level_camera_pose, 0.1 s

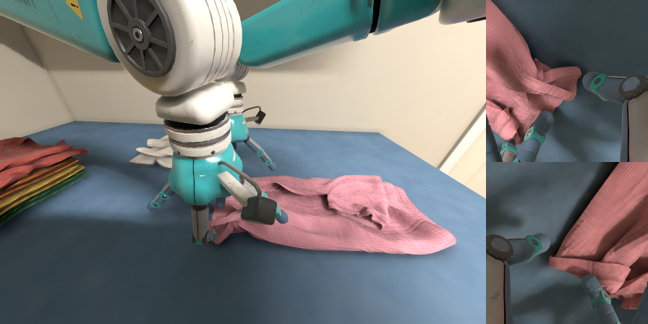R -30 209 308, -1 100 -7, -12 -7 -99, 44, tips 0 -29 123, 96 0 109, 0 29 123, -96 0 109. L -41 197 164, 1 100 10, -11 10 -99, 41, tips 0 28 123, 96 0 108, 0 -27 123, -96 0 109. Base. Head 3 32. Camera 253, 0 52 85, 100 0 0
R493552327499600493488493401044t500500500i500500500m500500500r500500500 L490549291501600510489510401041t500500500i500500500m500500500r500500500 B500500500 E500500

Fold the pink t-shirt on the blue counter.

R492553325498600490488490401044r499500499 L490549291501600510489510401042i501500500 E499500
